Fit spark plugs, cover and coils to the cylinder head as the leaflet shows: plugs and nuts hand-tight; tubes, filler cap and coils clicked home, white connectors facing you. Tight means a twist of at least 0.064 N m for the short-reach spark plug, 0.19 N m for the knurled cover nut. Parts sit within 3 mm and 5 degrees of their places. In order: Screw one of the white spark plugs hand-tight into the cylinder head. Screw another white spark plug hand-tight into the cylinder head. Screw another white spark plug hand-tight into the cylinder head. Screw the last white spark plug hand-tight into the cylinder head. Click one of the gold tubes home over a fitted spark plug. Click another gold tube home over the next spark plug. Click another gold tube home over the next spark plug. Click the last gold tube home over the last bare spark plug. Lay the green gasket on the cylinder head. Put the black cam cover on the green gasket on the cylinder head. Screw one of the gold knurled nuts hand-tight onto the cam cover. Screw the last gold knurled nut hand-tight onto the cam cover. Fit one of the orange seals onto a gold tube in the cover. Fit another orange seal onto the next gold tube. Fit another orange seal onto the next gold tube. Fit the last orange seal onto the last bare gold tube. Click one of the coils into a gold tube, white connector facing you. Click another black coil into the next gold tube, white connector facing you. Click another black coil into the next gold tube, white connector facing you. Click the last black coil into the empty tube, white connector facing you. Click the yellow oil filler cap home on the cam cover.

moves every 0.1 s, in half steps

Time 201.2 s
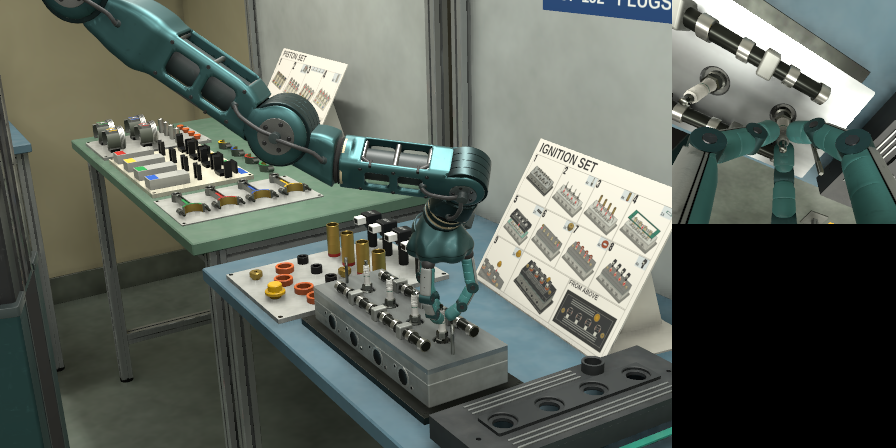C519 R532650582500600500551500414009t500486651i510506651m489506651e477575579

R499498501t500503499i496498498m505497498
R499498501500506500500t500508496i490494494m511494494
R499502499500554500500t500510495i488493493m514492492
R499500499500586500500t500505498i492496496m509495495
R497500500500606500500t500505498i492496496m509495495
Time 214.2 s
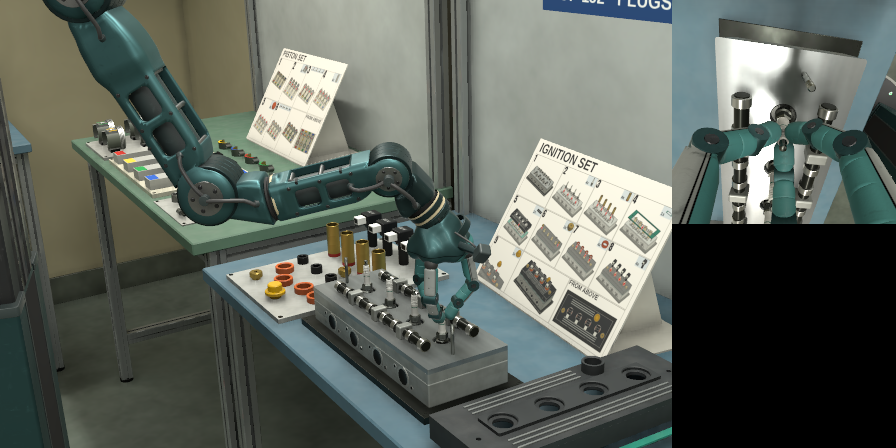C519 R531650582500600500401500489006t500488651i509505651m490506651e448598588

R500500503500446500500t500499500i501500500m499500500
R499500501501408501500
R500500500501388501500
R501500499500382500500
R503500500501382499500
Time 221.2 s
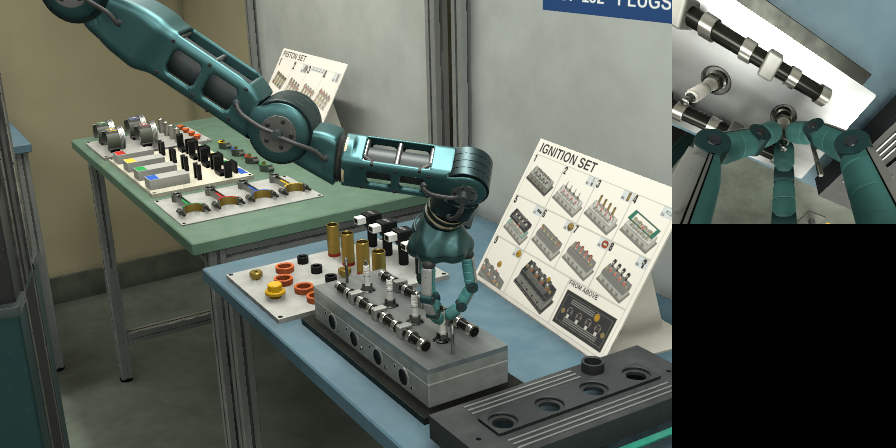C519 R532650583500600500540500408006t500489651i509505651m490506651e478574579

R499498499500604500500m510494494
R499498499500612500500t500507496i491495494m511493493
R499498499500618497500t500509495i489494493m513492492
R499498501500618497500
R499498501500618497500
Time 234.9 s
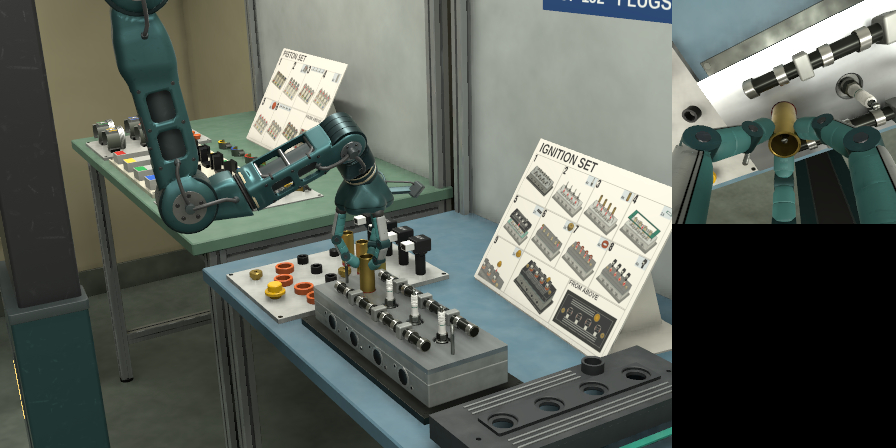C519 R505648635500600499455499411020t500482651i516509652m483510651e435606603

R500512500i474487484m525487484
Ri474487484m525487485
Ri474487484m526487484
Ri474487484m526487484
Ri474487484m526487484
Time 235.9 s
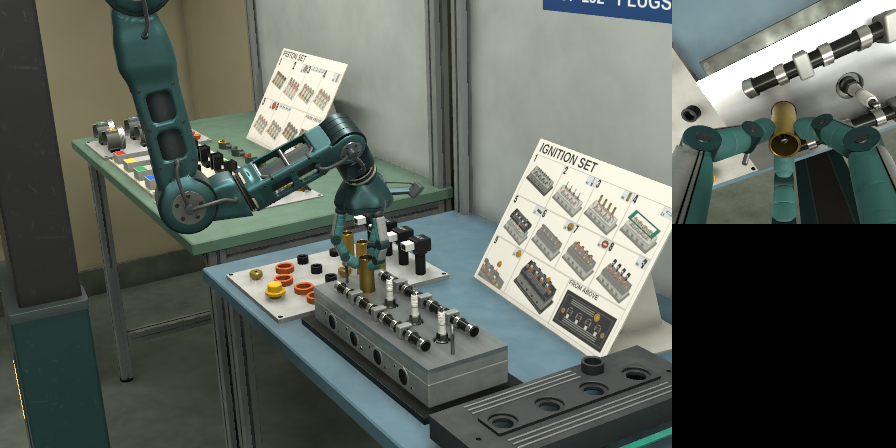C519 R505648635499600499455499411021t500482651i516509652m483510652e435606603

Ri474487483m526487483
Rt500514493i479490488m522489488
R503498500t500506497i491496496m509496496
R503500500t500499500i501500500m499500500
Rt500499500
Rt500498500i501501500m499500500
Rt500498500i502501500m499500500
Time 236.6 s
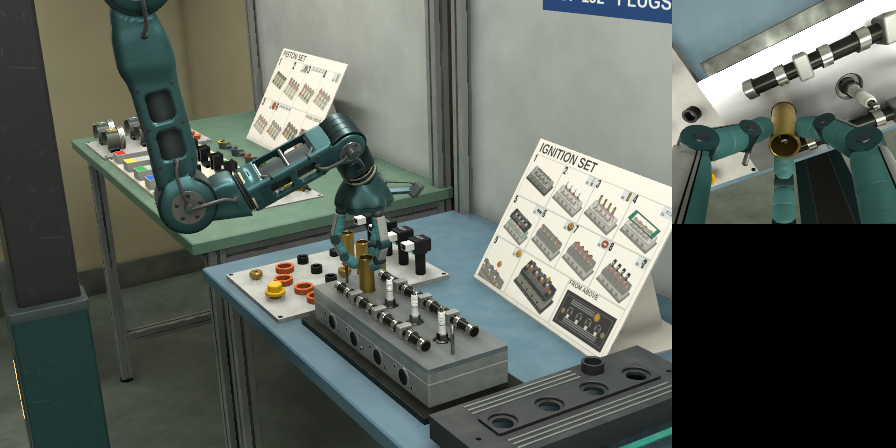C519 R505648635500600499455499411025t500480652i518510652m481511652e435606603

Rt500496500i504502500m498501499
Rt500497500i503502500m498501499
Rm498501499
R499492501500498500500
R497470503t500499500i501501500m499500500
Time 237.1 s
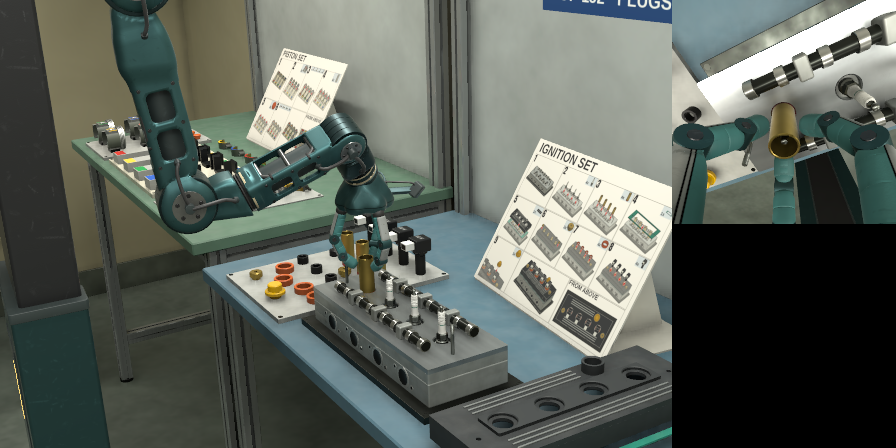C519 R505647635500600499456499410032t500477652i521512652m478513651e436606604

R498454523500494500500t500496501i503502500m498501501
R494462568500488500500t500496501
R491482609500484500500m498501501
R488504628500484500500t500498500
R485516634501484501500
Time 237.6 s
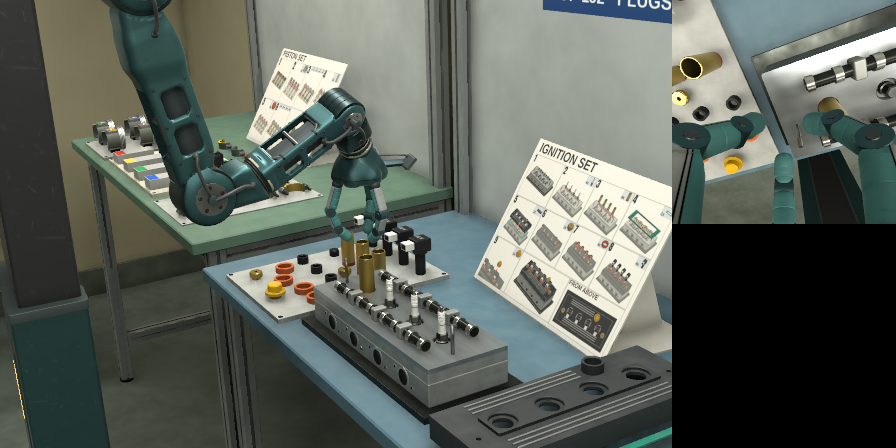C519 R503641654500600499465499406039t500472652i524514652m476514652e442605609

R482522634501486501500
R482524631503486500500
R482524628503486500500i501500500
R482524631503486500500
R482524631503486500500
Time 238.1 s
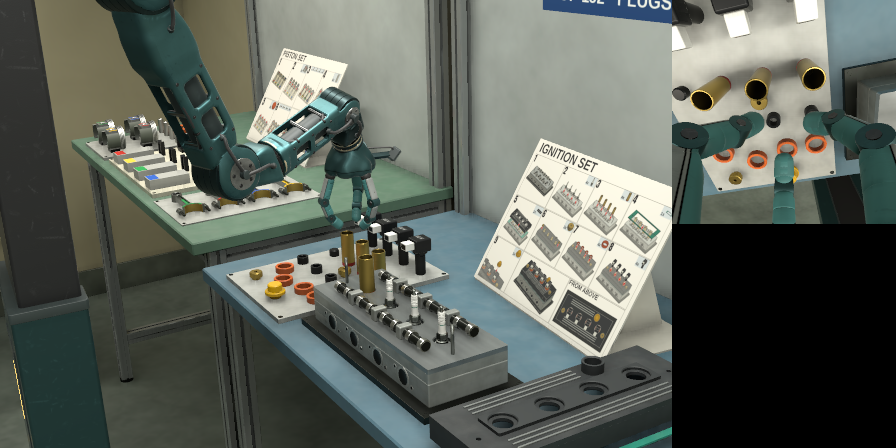C519 R499647689500600499477499403040t500472652i524514652m476514653e450600626

R482522617503486500500
R486520588503488500500
R492514555503492500500
R498508523
hold
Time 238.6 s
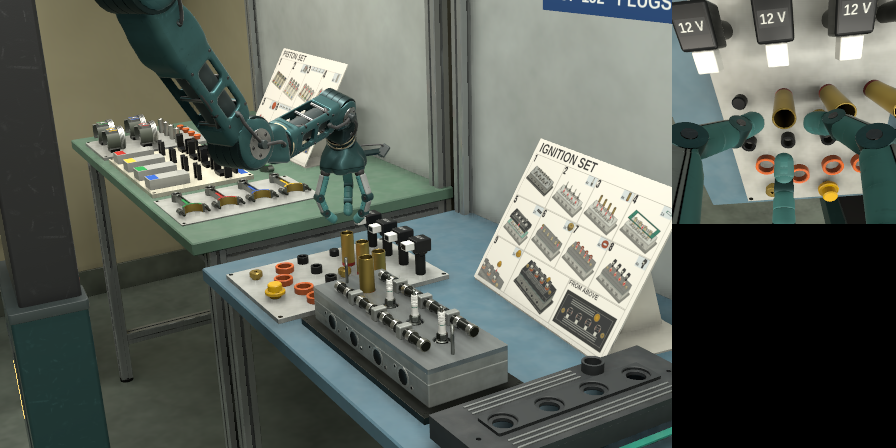C519 R496651709500600499486499401040t500472652i524514652m476514653e455593639

hold
hold
R500500500
hold
R500512500
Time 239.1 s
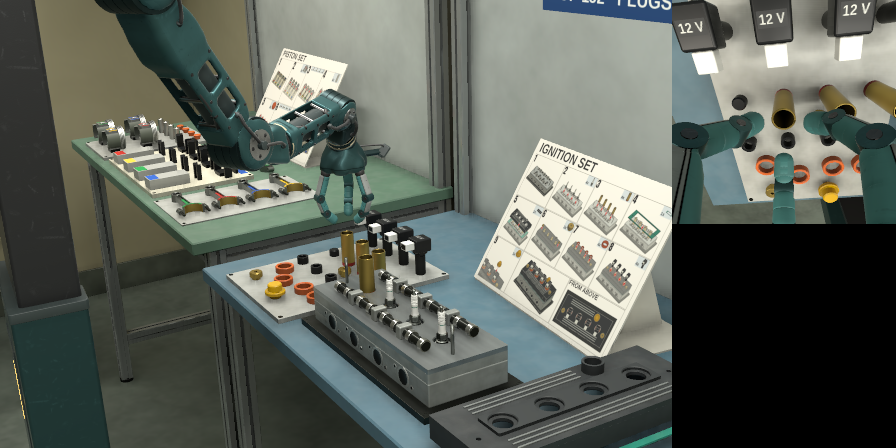C519 R496651709500600500486500401040t500472652i524514652m476514653e454593638

R500526500
R499536499
R499540501t500501500i499499500m502499500
R499538501t500505500i496498500m505497500
R500532500
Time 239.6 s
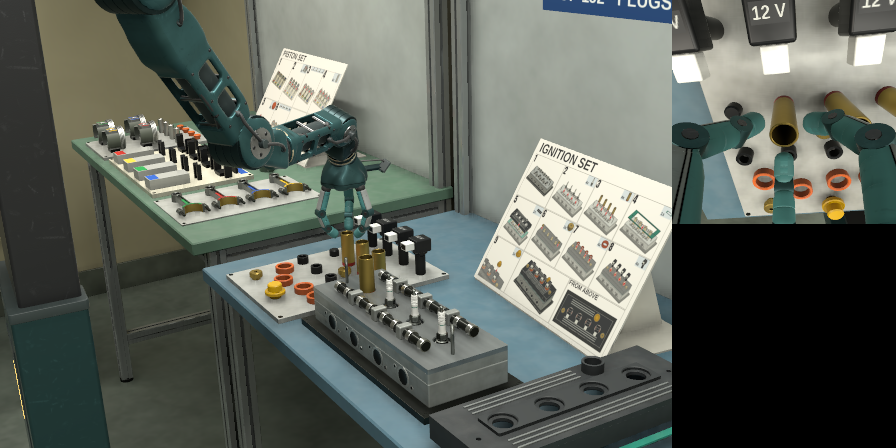C519 R496660709499600500486500401037t500473652i523513652m478513653e455593639

R500520500t500505500i496498500m505497500
Rt500505500i496498500m505497500
Rt500505500i496498500m505497500
Rt500505500i496498500m505497500
Rt500502499i498499499m503498498
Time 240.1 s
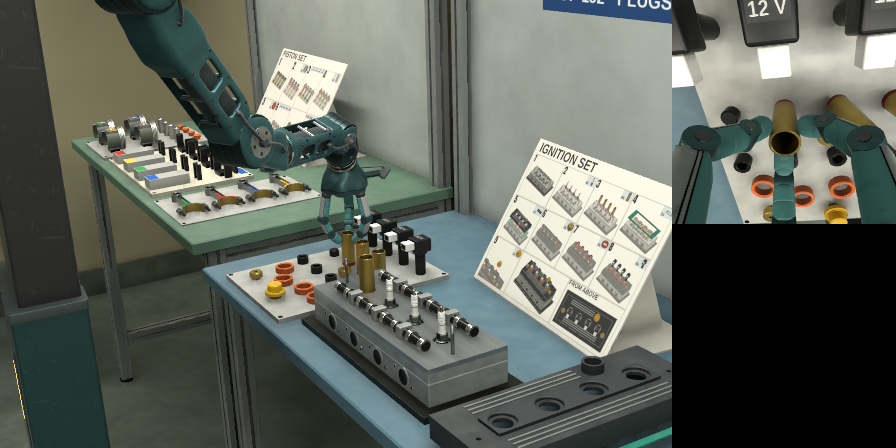C519 R496662709500600500486500401024t500480653i519511653m483510654e455592639

Rt500509495i488493493m514492492
Rt500517491i478487487m523487485
R500480500t500521489i474485483m526485482
R501452499t500516492i480488488m521488487
R506424479501506499500t500514494i482490491m518490490
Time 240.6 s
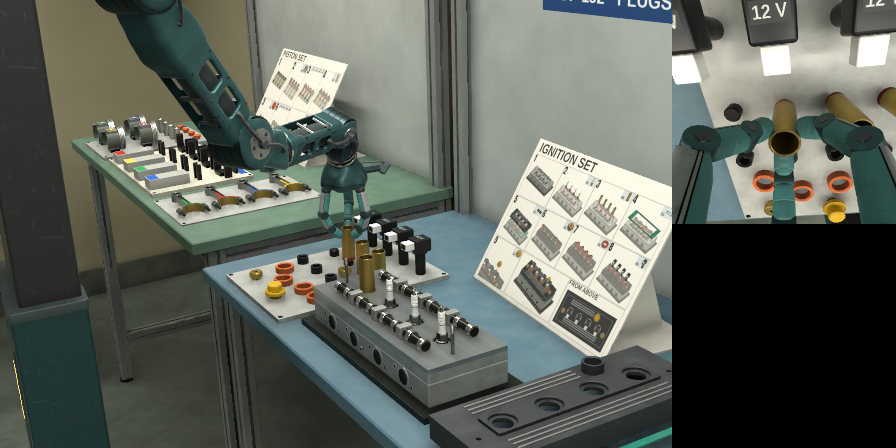C519 R496658709500600500486500401021t500481652i517510652m485509652e455593639

R512406451500512500500t500515493i481489489m519489489
R518410419499516501500t500517491i479487487m521488486
R525426397500516503500t500519490i476486485m524486484
R527448380499516501500t500520489i475485484m525486483
R528458373499516501500
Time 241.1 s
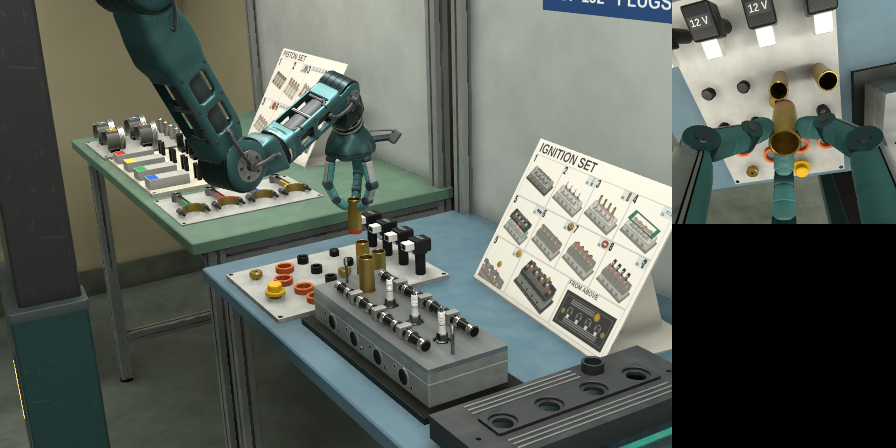C519 R501638688500600501474501404021t500482652i517510652m485508652e451599626

R528466370497518500500
R527470372497518500500
R525472370497518500500
R525472370499518501500
R526474369499518501500
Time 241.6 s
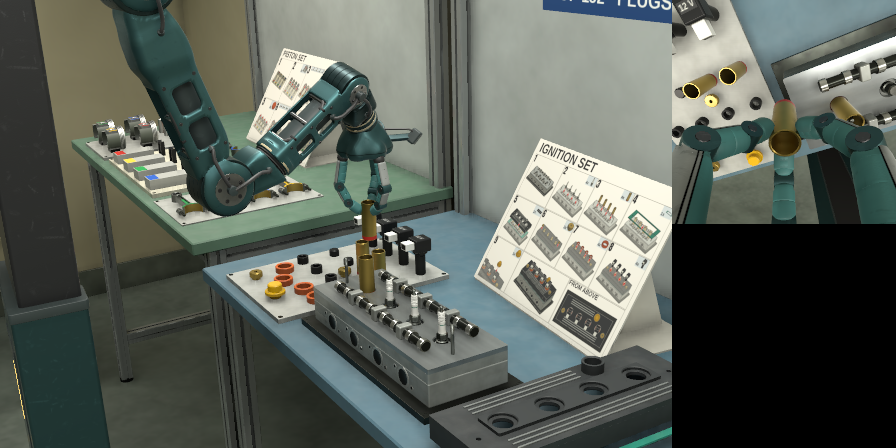C519 R507629654500600501458501409020t500482651i517510652m485509652e448603612

R525476367497518500500
R524486369497518500500
R522498373497518500500
R517506396497518500500
R513508427497514500500
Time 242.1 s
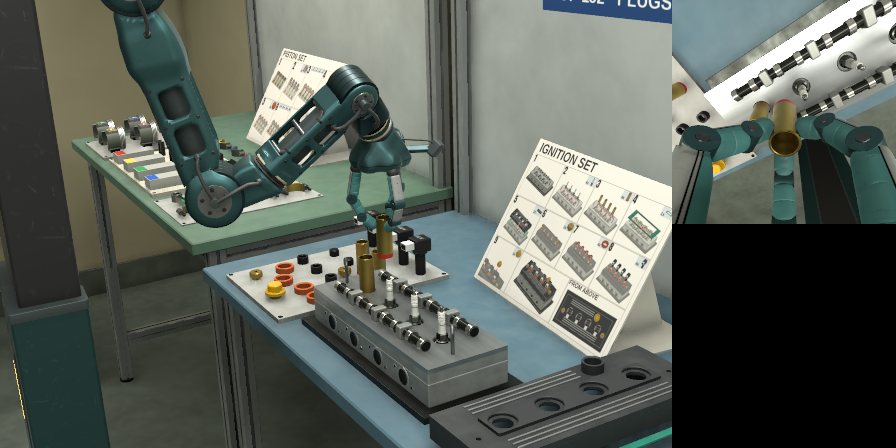C519 R512627623500600501444501417020t500482651i517510652m485509652e447604603

R509506461499508501500
R504504487499504501500
R501500499
hold
R500500500499500499500
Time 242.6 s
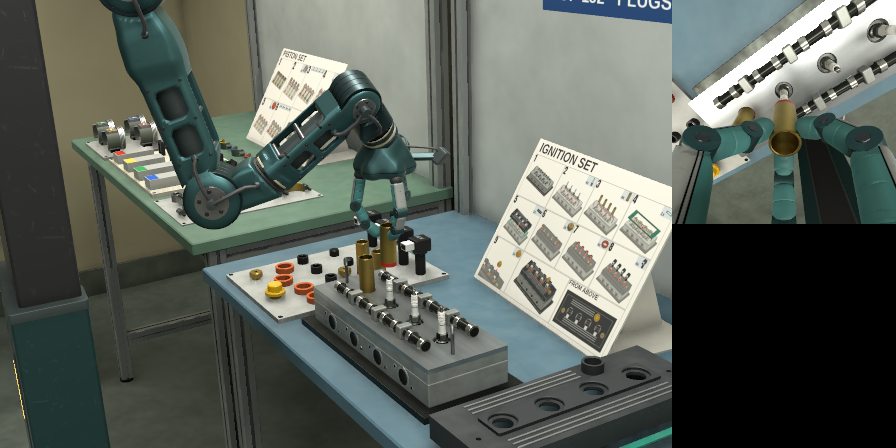C519 R513628618500600500441500419020t500482651i517510652m485509652e447604602

R499512501498500496500
R497526503498500496500
R497544503498500496500
R499558501
R497566500
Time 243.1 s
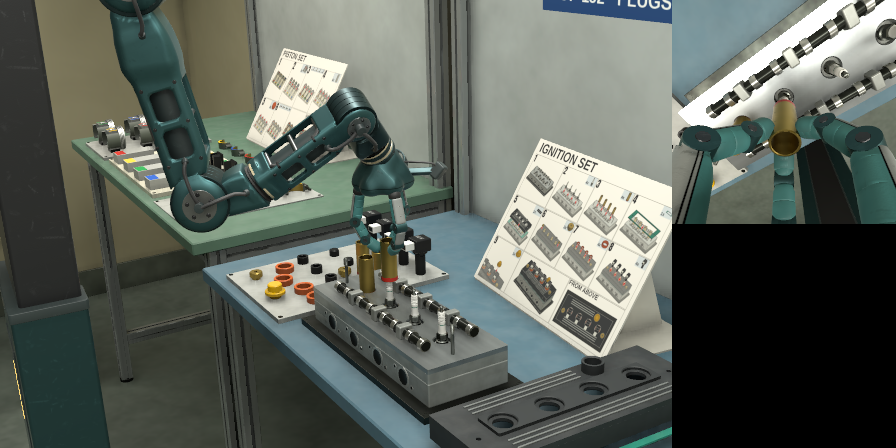C519 R513636618502600499441500419020t500482651i517510652m485509652e441606602

R499562499
R500548500
R501532499
R500522500
R500518500
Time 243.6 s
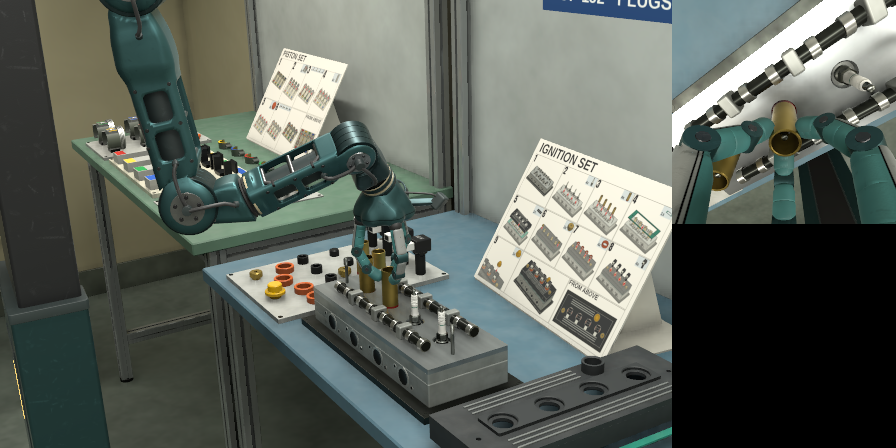C519 R513648618503600499441501419020t500482651i517510652m485509652e437606602

R500512500
Rt500519490i475484484m524486485
hold
hold
R500500500
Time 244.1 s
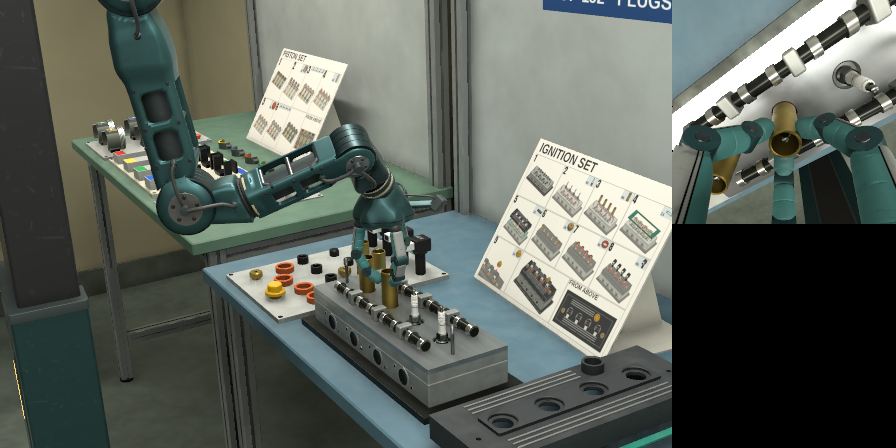C519 R513648618503600499441501419020t500482651i517510651m485509652e437606602

R500494500
R500494500
Ri475484484
Ri475484483m525486484
hold
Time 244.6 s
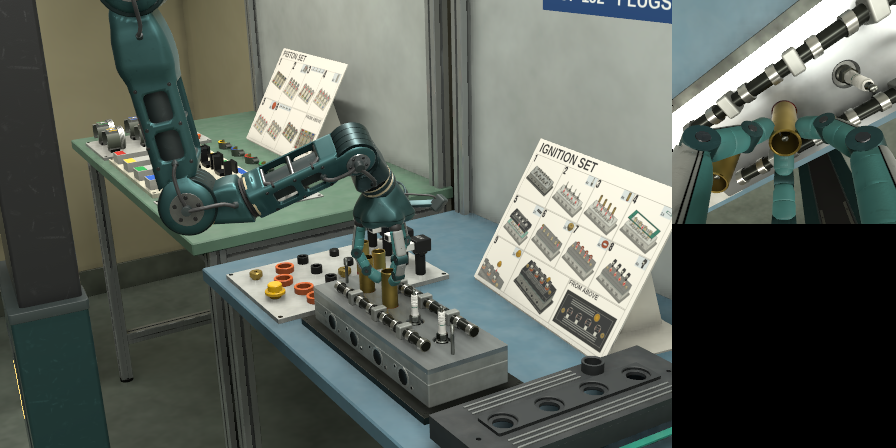C519 R513648618502600499441501419020t500482651i517510652m485509652e437606602

Rt500515493i481488489m519490489
R500498500t500505498i493496497m507496497
R500500500t500499500i501500500m499500500
hold
Rt500499500i501501500m499501500
Rt500498499i501501499m498501499
Rt500496500i503502500m495503500
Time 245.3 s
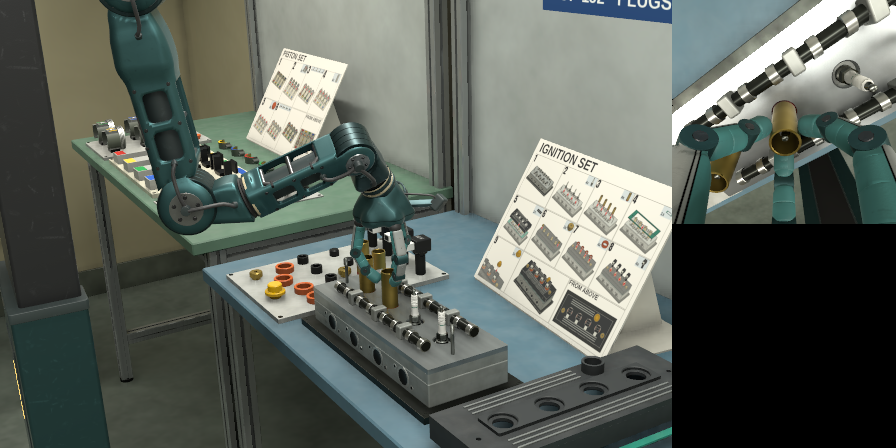C519 R513648618503600499441501419026t500479652i520511652m483510652e437606602

Rt500495500i504502500m494503500
R500496500i502501501
R500478500m498501500
R499458507500496500500t500497500i502501500m498501500
R496450540499488501500m498501500
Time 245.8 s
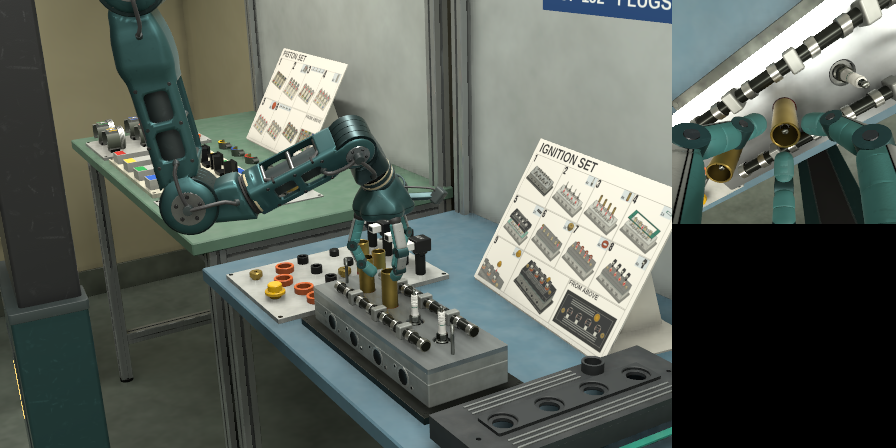C519 R513644618503600499441501419036t500473652i523513653m477513652e438606602

R493454575499482501500t500498501
R490472605500478503500
R489494618502480504500
R487512622501480501500
R485522622501480501500
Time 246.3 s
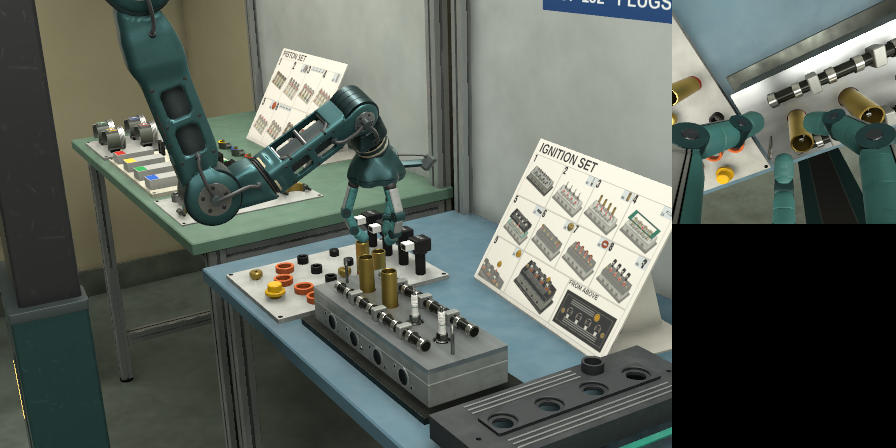C519 R511638644501600498457499410040t500471653i524514652m476514652e445605608

R482526620501480501500
R483526621504482501500
R483528621504482501500
R483530621503482500500
R482530617503480500500
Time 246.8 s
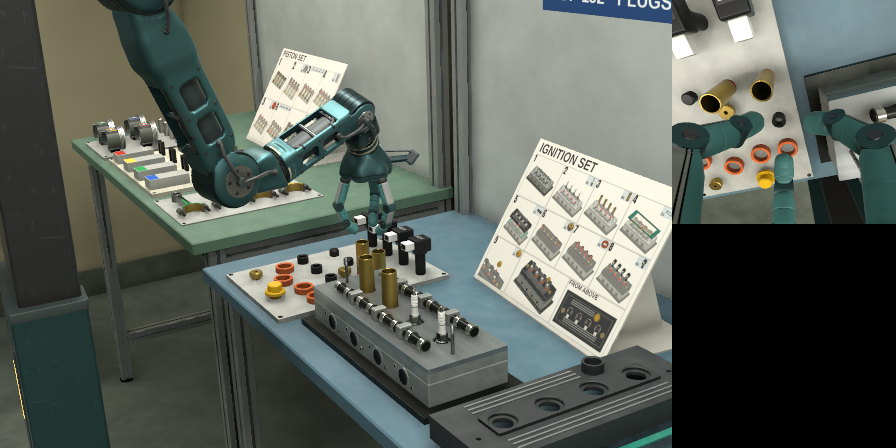C519 R506645675500600499472499404040t500471653i524514652m476514652e450601619

R483528610503482500500
R486524583503484500500
R492520553500488500500
R498512523
R500504508503498500500
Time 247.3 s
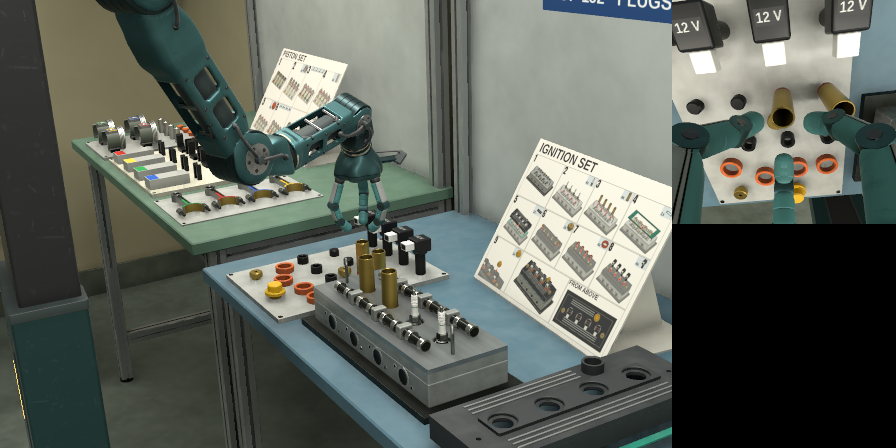C519 R504651694500600499484499401040t500471653i524514652m476514652e455597630

hold
hold
R501500499500500500500
hold
R500508500
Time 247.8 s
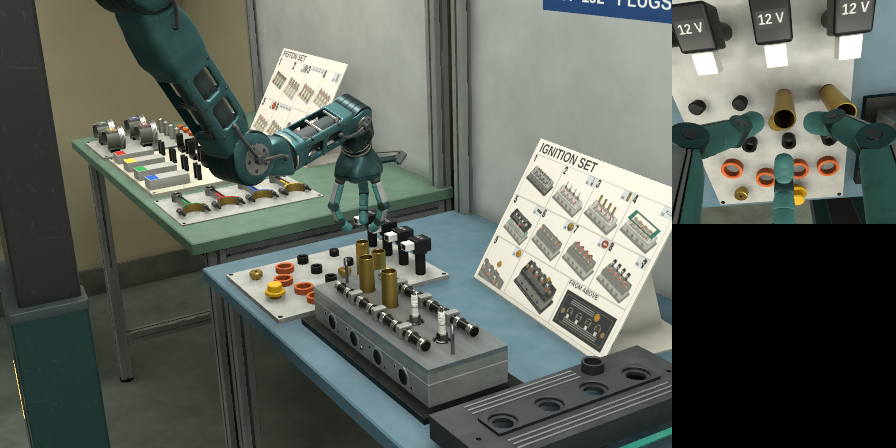C519 R504651694500600500485500401040t500471653i524514652m476514652e455597630

R499520499
R500532497
R500540497
R501540499t500506500i496498500m504498500
R500534500
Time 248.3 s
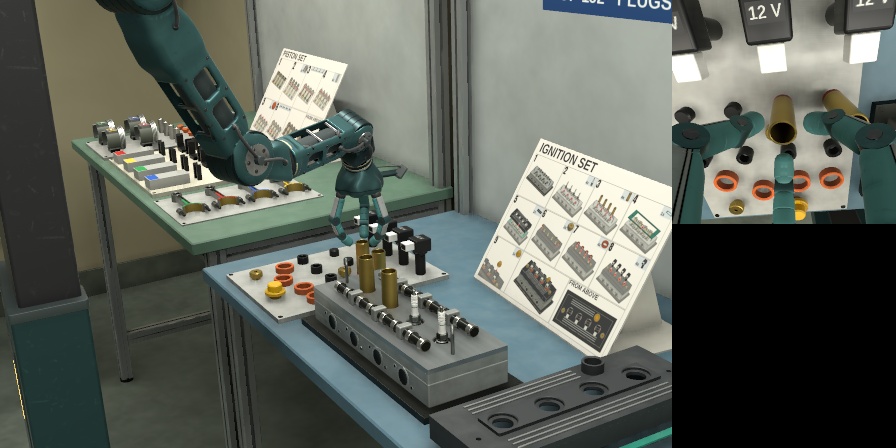C519 R504659694500600500485500401038t500473653i524514652m476514652e455597630

R500522500t500506499i496498500m504498500
R500510500t500506500i496498500m504498500
Rt500505500i496498500m504498500
R500500500t500505500i496498500m504498500
Rt500501500i496498500m504497500
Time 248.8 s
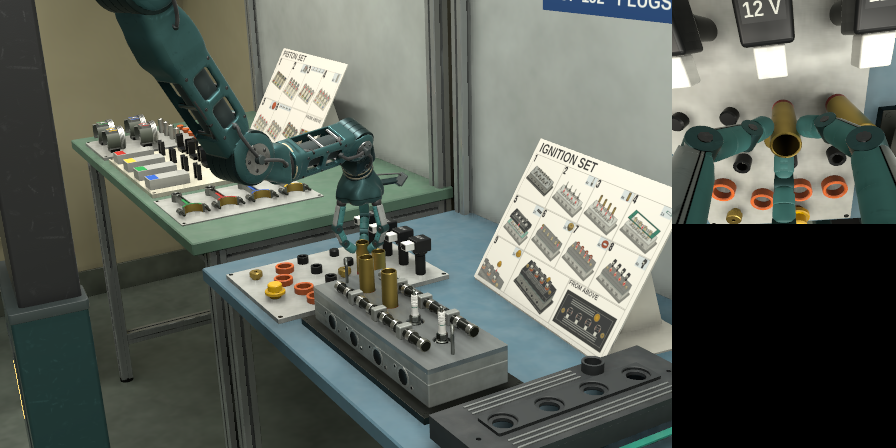C519 R504662694500600500485500401025t500481653i518511653m481511653e455597630

Rt500505498i495497498m505497498
Rt500513494i486492492m515491492
R500488500t500520489i477487485m524486484
R500468500t500521488i475485483m526485482
R504440490500504500500
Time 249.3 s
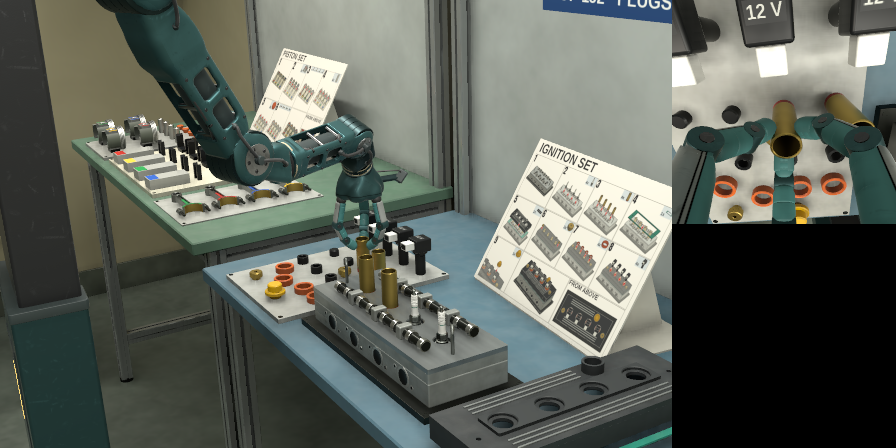C519 R504659694500600500485500401020t500484652i517510652m483510652e455597630

R506416470501510501500
R515410443501514501500
R521422416499516501500
R525440397499518501500
R526454387499518501500
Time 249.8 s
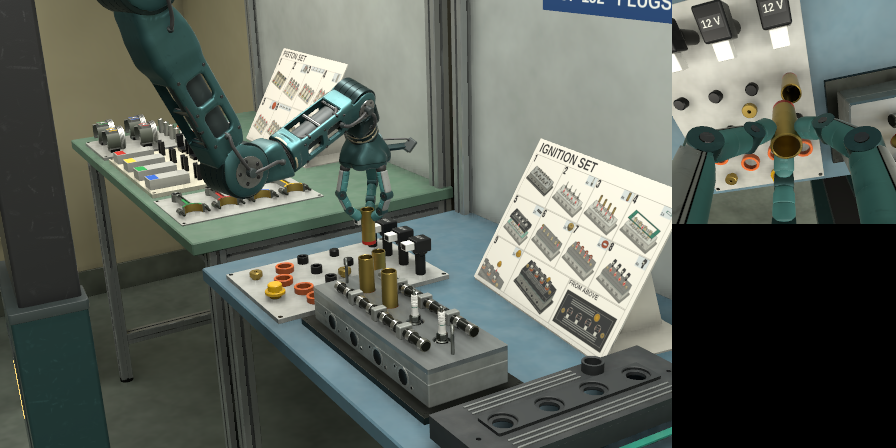C519 R508640678500600501473501404020t500484652i517510652m483510652e453600621

R527464383499518501500
R527470380497518500500
R525472379497518500500
R525474379497518500500
R525474379499518501500
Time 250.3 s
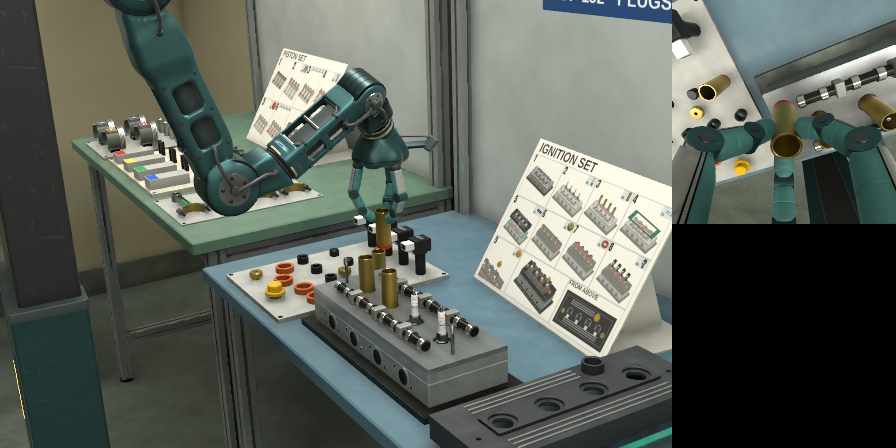C519 R514631647500600501458501409020t500484652i517510652m483510652e451603610

R527474380499518501500
R525476379497520500500
R525480379497520500500
R524488380497520500500
R523496382497520500500
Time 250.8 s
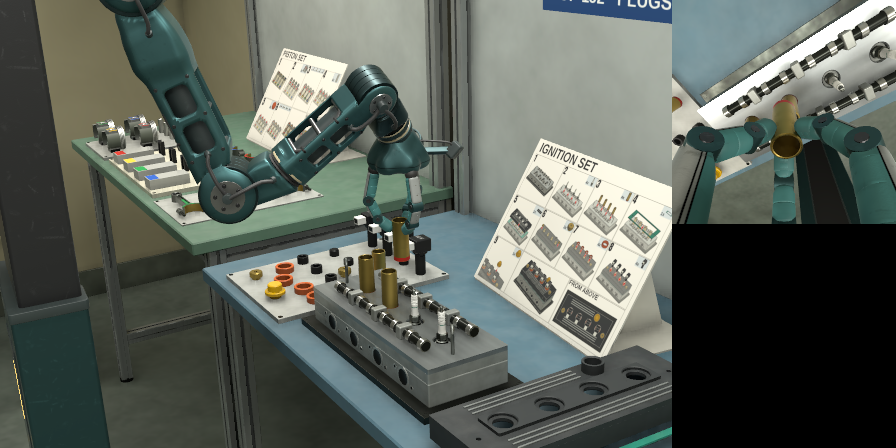C519 R520626616500600500443500418020t500484652i517510652m483510652e453603601

R516504400497518500500
R512508429500516500500
R507508460500510500500
R504504484
hold
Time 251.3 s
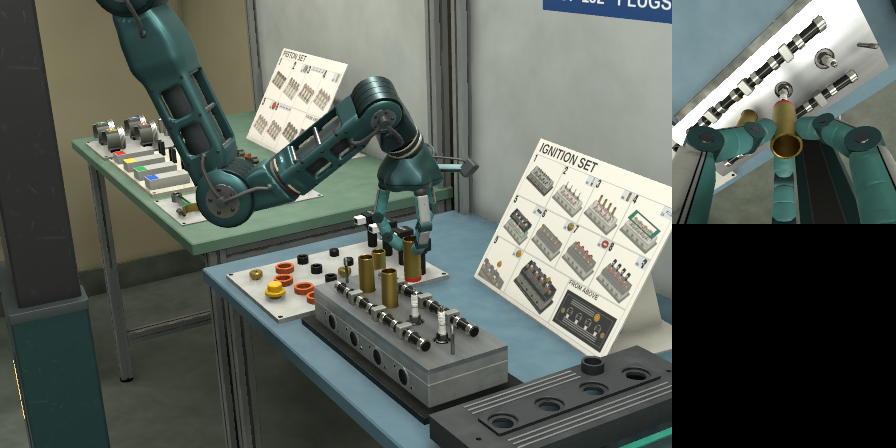C519 R522628600500600501434500425020t500484652i517510652m483510652e454602596

hold
R503514506496500502500
R504530507492500503500
R503548506
R500560503
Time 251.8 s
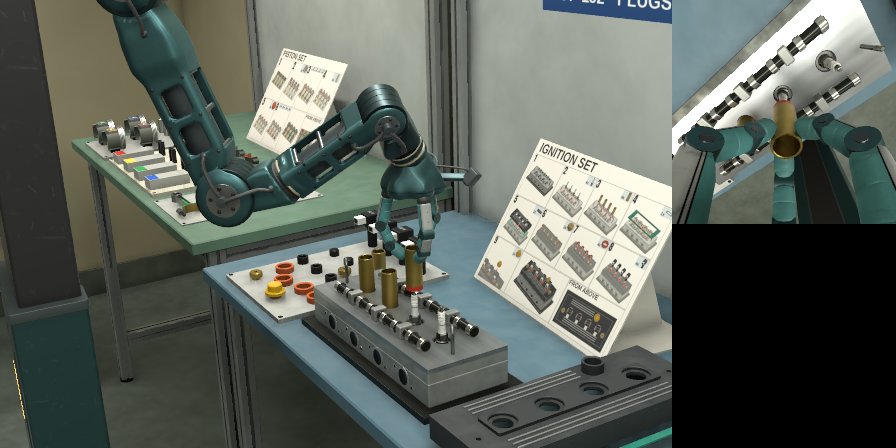C519 R523633601498600496434496425020t500484652i517510652m483510652e453603597

R497564500
R500558500
R500546500
R500532500
R500522500t500519490i474486483m526486483
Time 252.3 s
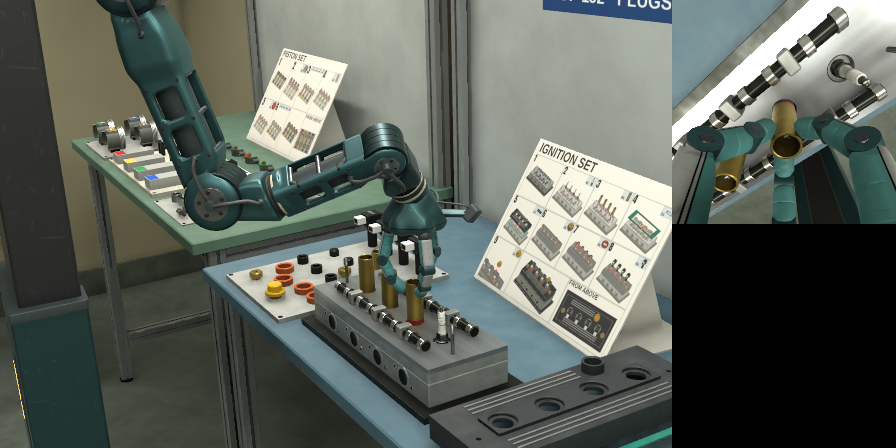C519 R523647601498600496434496425020t500484652i517510652m483510652e449604598

R500518500
R500512500
hold
hold
R501500501
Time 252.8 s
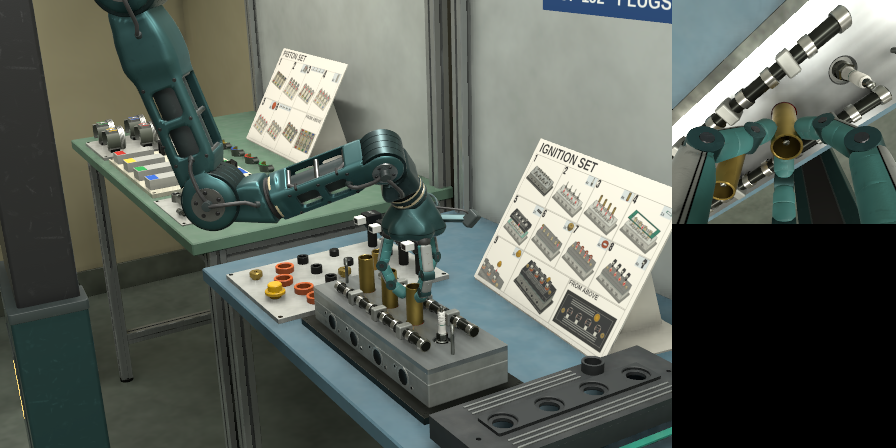C519 R523648601499600497434497425020t500484652i517510652m483510652e448604598

R501494501
R501494501
hold
hold
R501496501t500510496i486493493m514493493
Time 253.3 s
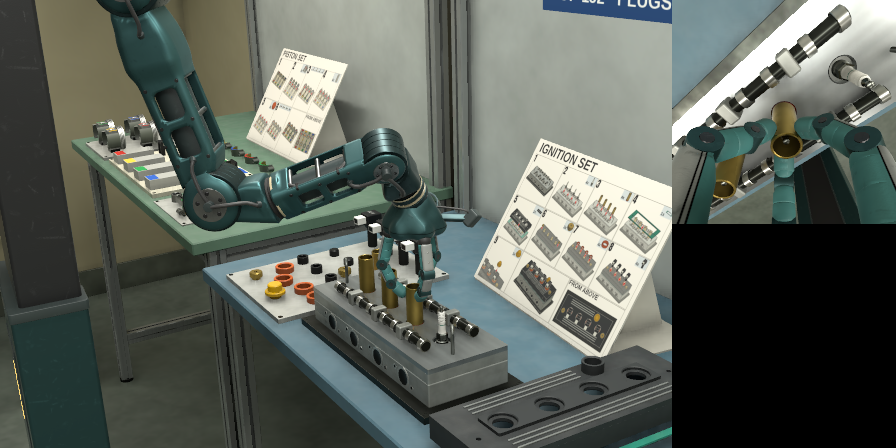C519 R523648601498600497434496425020t500484652i517510652m483510652e448604598

R501498501t500501500i499500500m500500501
Rt500499500i501500500m499500500
Rt500499499i501501499m499500499
Rt500498499i501501499m499500499
Rt500497499i502501499m499501499
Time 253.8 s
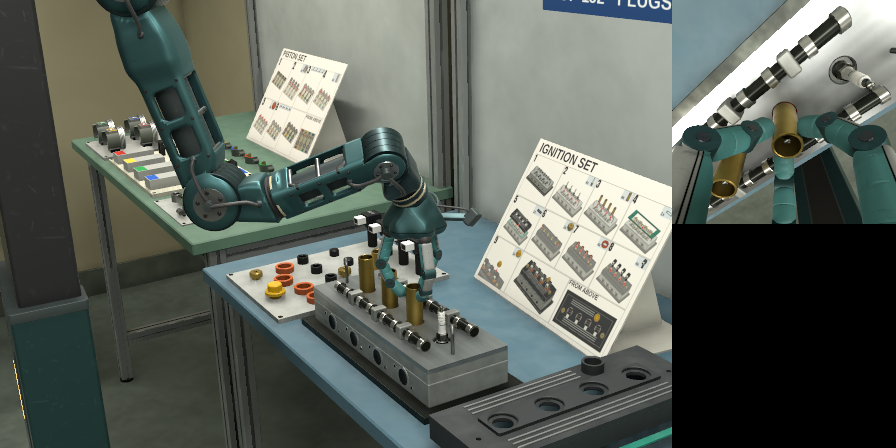C519 R523648601499600497434496425026t500481651i519511652m480511652e449604598

Rt500493500i505503500m496502500
Rt500494501i504502501m496502500
R499490501i502501501
R499470501t500498501m500500501
R498454520500498500500t500497500i501501500m499501500
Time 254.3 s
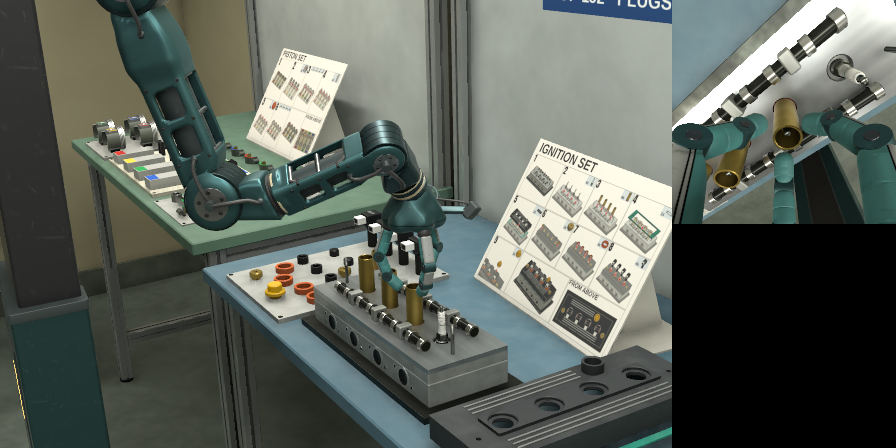C519 R523644601499600497434497425036t500474652i523513652m477514653e449604598

R494450560500494500500t500497500
R488462595500490503500
R484482617501490501500
R485502622503490500500
R482516625503490500500
